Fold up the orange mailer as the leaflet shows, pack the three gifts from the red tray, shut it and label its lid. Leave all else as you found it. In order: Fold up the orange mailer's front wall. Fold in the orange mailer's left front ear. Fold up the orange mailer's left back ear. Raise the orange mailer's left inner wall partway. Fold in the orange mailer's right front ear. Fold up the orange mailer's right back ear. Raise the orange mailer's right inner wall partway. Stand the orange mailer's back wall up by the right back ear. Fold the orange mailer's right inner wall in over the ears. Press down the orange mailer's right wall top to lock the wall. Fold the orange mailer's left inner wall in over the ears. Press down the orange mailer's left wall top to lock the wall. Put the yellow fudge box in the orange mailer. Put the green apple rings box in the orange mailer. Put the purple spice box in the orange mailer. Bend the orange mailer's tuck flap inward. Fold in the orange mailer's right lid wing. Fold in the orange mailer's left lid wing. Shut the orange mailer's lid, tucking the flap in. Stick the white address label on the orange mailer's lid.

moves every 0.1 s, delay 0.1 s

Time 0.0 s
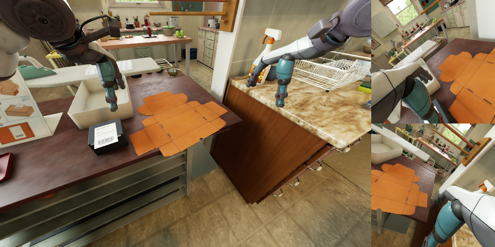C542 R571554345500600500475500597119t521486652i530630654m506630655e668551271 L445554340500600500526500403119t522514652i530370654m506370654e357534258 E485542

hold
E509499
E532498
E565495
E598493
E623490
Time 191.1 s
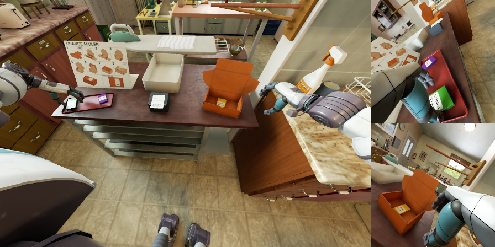C555 R601609353489592537498462593074t522510653i529606655m506605655e666565211 L315649394495600507408498462076t521491653i530395655m505395654e353568298 E518555

Lt500499500
Lt500501500
Lt500502500
hold
Lt500499500i500502500m500501500
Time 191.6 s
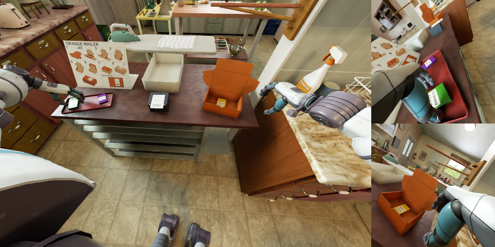C555 R601609353489592537498462593074t522510653i529606655m506605655e666565211 L315650394496600508408500462074t521489653i530395655m505395654e354569299 E518555

Lt500495500i500505500m500505500
hold
Lt500495500i500505500m500505500
Lt500496500i500505500m500505500
Lt500496500i500505500m500505500
Lt500497500i500505500m500505500
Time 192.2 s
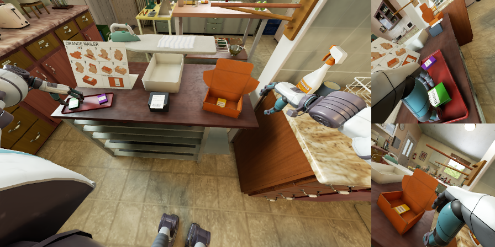C555 R601609353489592537498462593074t522510653i529606655m506605655e666565211 L315650394496600508408500462062t521483653i530400655m506401654e354569299 E518555

Lt500496500i500505500m500505500
Lt500496500i500505500m500505500
Lt500501500i500505500m500499500
Li500505500m500499500
Lt500498500i500501500m500501500
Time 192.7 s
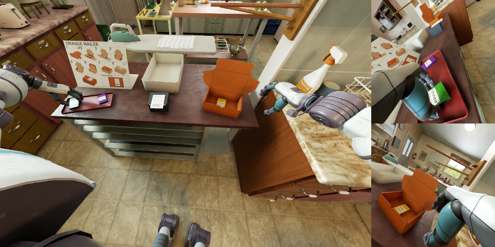C555 R601609353489592537498462593074t522510653i529606655m506605655e666565211 L315650394496600508408499462054t522480653i529405655m505407655e354569299 E518555

Lt500493500i500502500m500503500
Lt501489499i500504500m500504500
Li500505499m500504499
Lt500489499i500507499m500505499
hold
hold
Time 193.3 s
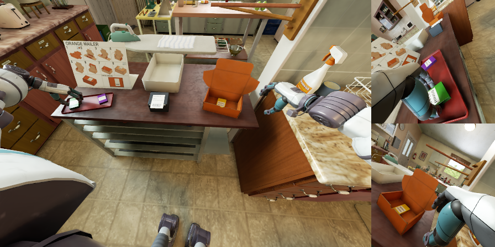C555 R601609353489592537498462593074t522510653i529606655m506605655e666565211 L315650394496600508408499462051t522478654i529406655m505407655e354568299 E518555

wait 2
L500499500
L500498500t500489498i500508499m501505499
L499494500
L501490501i500507499
L507484500t501488498m500505499
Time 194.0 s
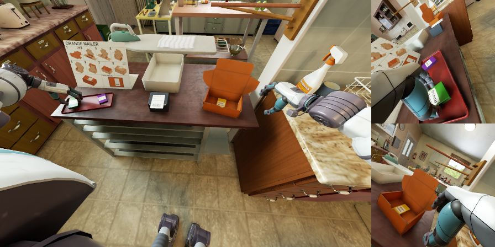C555 R601609353489592537498462593074t522510653i529606655m506605655e666565211 L315649394496600508408499462051t521479653i530407655m506407655e353568297 E518555

L514481500
L524476499e479473474
L535474499501500499500
L543473498
L548474498
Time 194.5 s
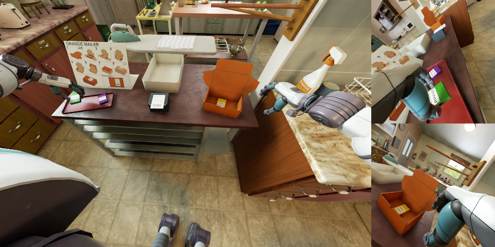C555 R601610354489592537498462593074t522510653i529606655m506605655e666566211 L327638394495600508408498462051t522478653i530407655m506407655e344557286 E518555

L549473500
L549475500500501498500
L550481499500502498500
L551487499500503498500
L552493499500504499500
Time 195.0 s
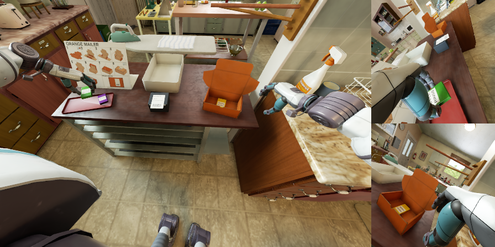C555 R601610354489592537498462593074t522510653i529606655m506605655e666566211 L354626394496600508407499463051t522478653i530407655m506407655e338543278 E518555

L553497499501505499500
L554500498501505499500
L555501498500505499500
L555501498500506499500
L554501498500506499500
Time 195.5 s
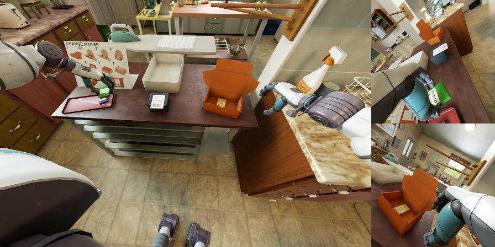C555 R601610354489592537498462593074t522510653i529606655m506605655e666566211 L383625393497600509404499472051t522478653i530407655m506407655e339544278 E518555

L554501499500505499500
L554501499500505499500e508517514
L554502498500506499500
L555501498501506499500
L555501497500505500500
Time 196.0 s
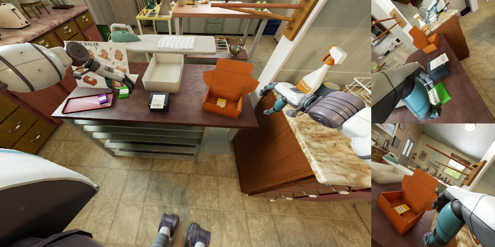C555 R601610354489592537498462593074t522510653i529606655m506605655e666566211 L413626392498600509402500482051t522478653i530407655m506407655e342553285 E518555

L554501498500505500500
L554502498500506499500
L554501498500506499500e519521522
L554501498500505499500e521519524
L555501498501505500500
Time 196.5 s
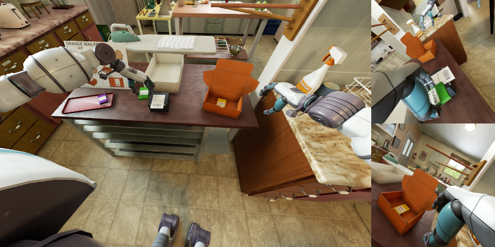C555 R601610354489592537498462593074t522510653i529606655m506605655e666566211 L443626391499600509400500493051t522478653i530407655m506407655e351566296 E518555

L555502497501505500500
L554501498500506499500
L554502498500506499500
L554501498500505500500e532516526
L554501497500505500500e533514525
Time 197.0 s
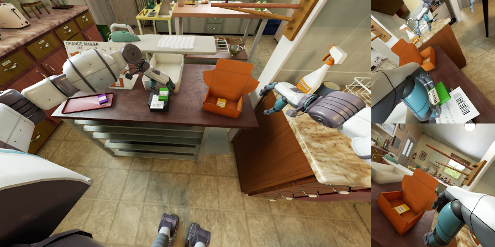C555 R601610353489592537498462593074t522510653i529606655m506605655e666565211 L472627390501600510400500503051t522478653i530407655m506407655e366577309 E518555

L555501498501505500500e535514524
L555502497501505500500e537514524
L554501498500506499500
L553502498500506499500
L554501498501505500500
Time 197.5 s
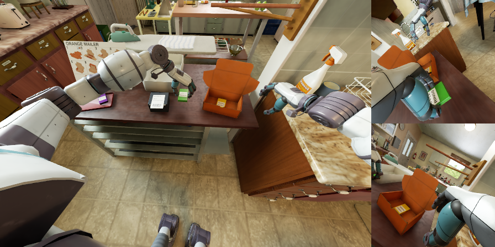C555 R601610353489592537498462593074t522510653i529606655m506605655e666566211 L502628389502600509401500513051t522478653i530407655m506407655e385585323 E518555

L554501498501505500500
L555501497500505499500e544505519
L554501498500505500500
L554501498501505500500
L554502497501506499500
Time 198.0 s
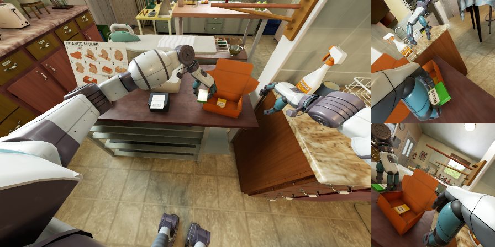C555 R601610354489592537498462593074t522510653i529606655m506605655e666566211 L532629388502600509403500523051t522478653i530407655m506407655e410589334 E518555

L554501498501506499500
L554501498501505500500
L550501498501505500500e547496509
L531500498e528496506
L510500499
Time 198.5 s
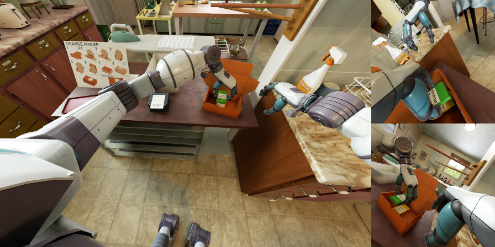C555 R601610354489592537498462593074t522510653i529606655m506605655e666566211 L560630387503599510405500533051t522478653i530407655m506407655e436590340 E518555

hold
hold
hold
hold
hold
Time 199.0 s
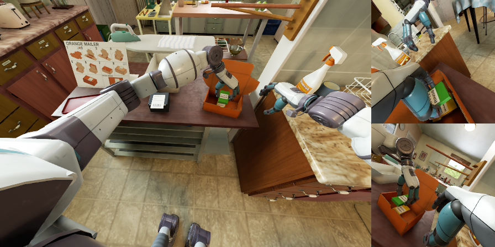C555 R601610353489592537498462593074t522510653i529606655m506605655e667566211 L560630387504599510405500532051t522478653i530407655m506407655e439590340 E518555

L500500500
L500500500
hold
Lt502489499
hold
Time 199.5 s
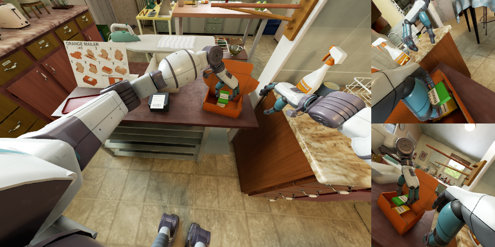C555 R601610353489592537498462593074t522510653i529606655m506605655e666566211 L561630387504599510405500532051t522478653i530407655m506407655e439590340 E518555

L501503504
L502508511499500501500
L502516512
L502524508500500500500
L501529503
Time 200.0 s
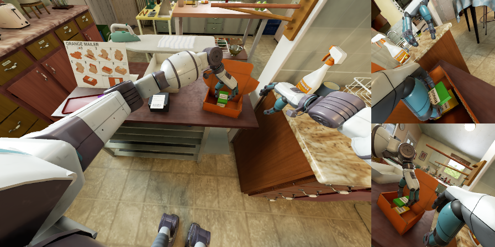C555 R601610354489592537498462593074t522510653i529606655m506605655e666566211 L561635391503600509405500532051t523479653i530407655m506408655e442590340 E518555

L500528501
L499523499
L500517499
L500510500t500488499
hold
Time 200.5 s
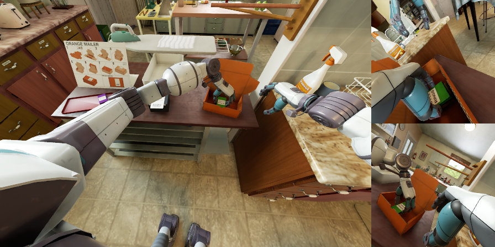C555 R601610353489592537498462593074t522510653i529606655m506605655e666566211 L561647391503600509405500532051t523479653i530407655m506408655e443596338 E518555

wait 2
L500501500t500491499i500505499m500504499
Lt500497500i500502500m500501500
Lt500501500i500499500m500499500
hold
Lt500501500i500499500m500499500
Lt500501500i500499500m500499500
L500500500t500503500i500497500m500497500
Lt500506500i500494500m500493500
